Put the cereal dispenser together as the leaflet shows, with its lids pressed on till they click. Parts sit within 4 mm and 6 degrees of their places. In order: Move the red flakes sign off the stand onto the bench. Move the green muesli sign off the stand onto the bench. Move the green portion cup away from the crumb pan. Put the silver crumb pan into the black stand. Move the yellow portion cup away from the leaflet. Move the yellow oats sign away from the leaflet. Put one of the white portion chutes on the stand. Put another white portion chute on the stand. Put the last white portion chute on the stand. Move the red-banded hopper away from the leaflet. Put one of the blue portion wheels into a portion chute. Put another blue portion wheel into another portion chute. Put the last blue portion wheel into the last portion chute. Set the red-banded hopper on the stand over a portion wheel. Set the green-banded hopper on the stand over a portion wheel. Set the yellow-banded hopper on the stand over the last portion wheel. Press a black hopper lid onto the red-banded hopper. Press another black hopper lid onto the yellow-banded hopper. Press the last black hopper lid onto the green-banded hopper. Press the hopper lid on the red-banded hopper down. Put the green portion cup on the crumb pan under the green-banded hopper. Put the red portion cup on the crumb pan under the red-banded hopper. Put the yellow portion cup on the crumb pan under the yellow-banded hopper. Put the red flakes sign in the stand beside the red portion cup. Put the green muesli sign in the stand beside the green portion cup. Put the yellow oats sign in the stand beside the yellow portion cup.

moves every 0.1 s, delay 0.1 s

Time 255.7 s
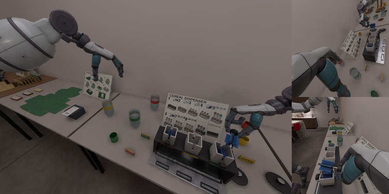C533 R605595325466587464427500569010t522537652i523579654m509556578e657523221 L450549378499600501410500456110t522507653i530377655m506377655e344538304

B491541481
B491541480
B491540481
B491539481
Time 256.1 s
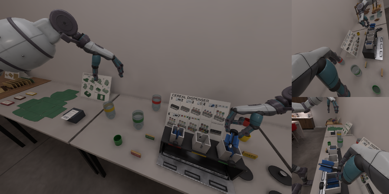C533 R605595325466587464427500569010t522537652i523579654m509556578e660523222 L450549378499600501410500456110t522507653i530377655m506377655e346538303

B492538482
B492537483
B492536483
B492534484
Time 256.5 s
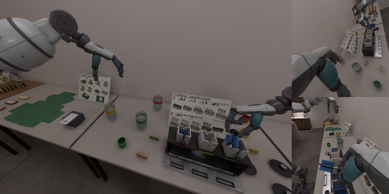C533 R605595325466587464427500569010t522537652i523579654m509556578e660523222 L450549378499600501410500456110t522507653i530377655m506377655e346538303

B493533484
B493531485
B493530486
B494528487
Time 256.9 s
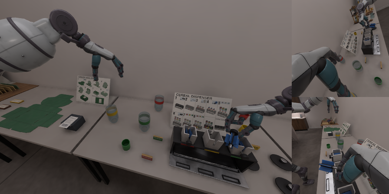C533 R605595325466587464427500569010t522537652i523579654m509556578e658523221 L450549378499600501410500456110t522507653i530377655m506377655e345538304

B494526488
B495524488
B495523489
B495521490
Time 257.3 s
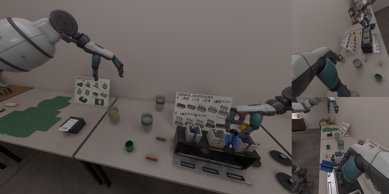C533 R605595325466587464427500569010t522537652i523579654m509556578e659523221 L450549378499600501410500456110t522507653i530377655m506377655e345538304

B496518492
B496516493
B497514494
B497511494
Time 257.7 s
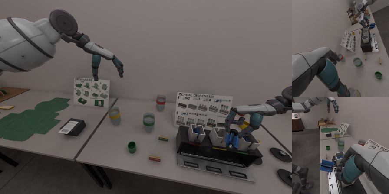C533 R605595325466587464427500569010t522537652i523579654m509556578e660523222 L450549378499600501410500456110t522507653i530377655m506377655e346538303

B498508495
B499506497
B499504498
hold
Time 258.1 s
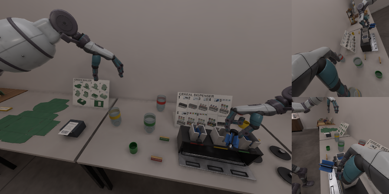C533 R605595325466587464427500569010t522537652i523579654m509556578e660523222 L450549378499600501410500456110t522507653i530377655m506377655e346538303

hold
hold
hold
hold
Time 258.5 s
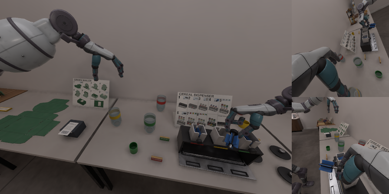C533 R605595325466587464427500569010t522537652i523579654m509556578e660523222 L450549378499600501410500456110t522507653i530377655m506377655e346538303

hold
R501498497503493497500
R503497494507486495500
R504496493508483494500
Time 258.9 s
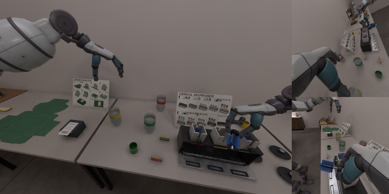C533 R605595324471589465423500564010t522537652i523579654m509556578e659523222 L450549378499600501410500456110t522507653i530377655m506377655e346538303

R504497493507483493500
R503497494507483493500
R502497494506482494500t502520494
R503497494505482494500
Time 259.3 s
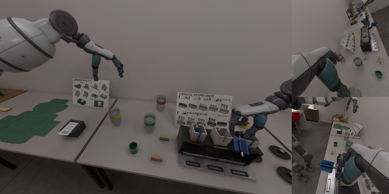C533 R608594322488595470410502543010t522537652i523579654m509556578e659522223 L450549378499600501410500456110t522507653i530377655m506377655e346538303

R503497495505482494500
R502497495504482494500e497492507
R502498495504481495500e496491509
R502498495503481495500
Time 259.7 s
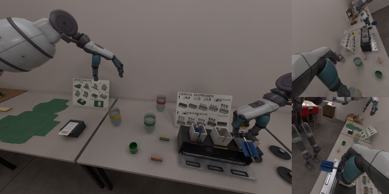C533 R609593320503597476402508518010t522537652i523579654m509556578e658520225 L450549378499600501410500456110t522507653i530377655m506377655e346538303

R502498495503481494500
R502498495503481494500
R502498495502481495500
R502498495502481495500
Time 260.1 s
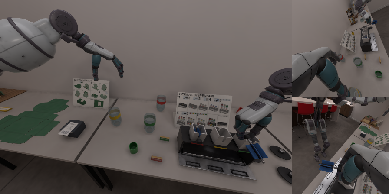C533 R611593318518597485402516487010t522537652i523579654m509556578e656517229 L450549378499600501410500456110t522507653i530377655m506377655e346538303

R502499495502481495500
R502499494501481495500
R502499495501481496500e497494505
R502498495501481496500e497491503
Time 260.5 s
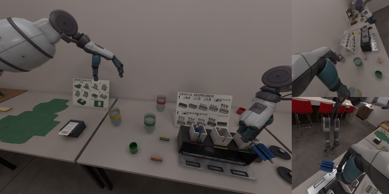C533 R613592316526596493409522464010t522537652i523579654m509556578e656516230 L450549378499600501410500456110t522507653i530377655m506377655e346538303

R503498495501481496500
R503499495501481495500
R503500494501481496500
R503499495502481496500
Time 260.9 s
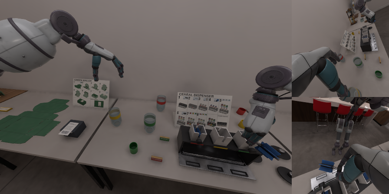C533 R614592314533594506427529438010t522537652i523579654m509556578e655513232 L450550379499600501410500456110t522507653i530377655m506377655e346538303

R503499495501481496500
R503500495501481496500
R504500495501481496500e500495496
R504501496502481496500
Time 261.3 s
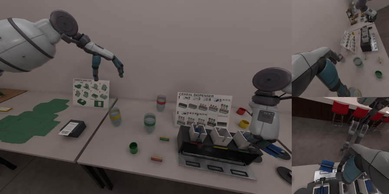C533 R616592313534593516446533423010t522537652i523579654m509556578e655513231 L450549378499600501410500456110t522507653i530377655m506377655e346538303

R504502496501481496500
R503503498501481496500
R502505499502481496500
R501505501502481496500
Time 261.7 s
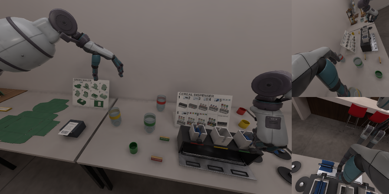C533 R617592312533590528471538412010t522537652i523579654m509556578e655512229 L450549378499600501410500456110t522507653i530377655m506377655e346538303

R500504501502481496500e499497499
R499504502501481496500
R499504502502481496500
R499505502502481496500
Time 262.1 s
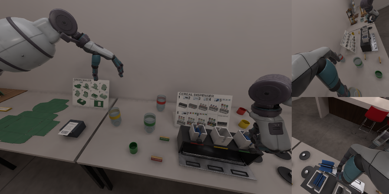C533 R617594313528588539499541409010t522537652i523579654m509556578e655511228 L450549378499600501410500456110t522507653i530377655m506377655e346538303

R499504502502481496500
R499504502502481495500e501500496
R498504502502481495500e500497496
R497503503502481495500
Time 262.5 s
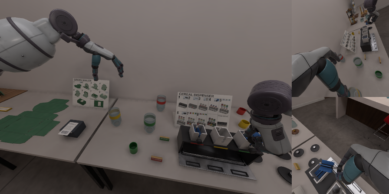C533 R616597315520584550531543415010t522537652i523579654m509556578e656512226 L450549378499600501410500456110t522507653i530377655m506377655e346538303

R497502503502481495500
R496502503501482494500
R496501503501482494500
R495501504501482494500
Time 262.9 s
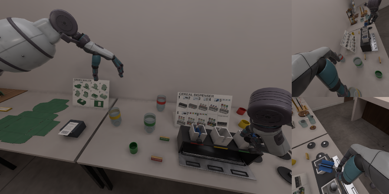C533 R614597316514583555553541426010t522537652i523579654m509556578e657512224 L450549378499600501410500456110t522507653i530377655m506377655e346538303

R495500504501482493500e501497496
R494499503500482492500e499494499
R493498503499482491500
R493498503498483491500
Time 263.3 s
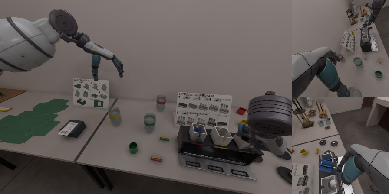C533 R611597318506582558577532446010t522537652i523579654m509556578e656511224 L450549378499600501410500456110t522507653i530377655m506377655e346538303

R493497503498483490500
R492497503497484490500
R491497504496484489500
R491497504495485488500e492486515
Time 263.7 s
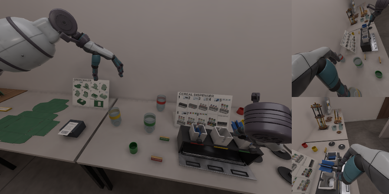C533 R609596319505583556591520462010t522537652i523579654m509556578e655509226 L450549378499600501410500456110t522507653i530377655m506377655e346538303

R489499504495486488500
R488504505495489489500
R489512505496492491500
R493517503497496495500
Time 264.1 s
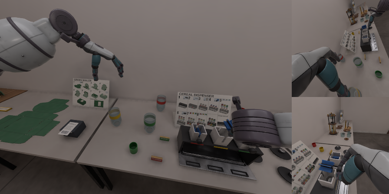C533 R604597321509586550598502479010t522537652i523579654m509556578e652505234 L450549378499600501410500456110t522507653i530377655m506377655e346538303

R498518501
R500511500
hold
hold
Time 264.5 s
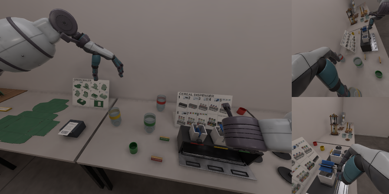C533 R603603321511587549598498482010t522537652i523579654m509556578e649507240 L450549378499600501410500456110t522507653i530377655m506377655e346538303

hold
R500500500
hold
hold
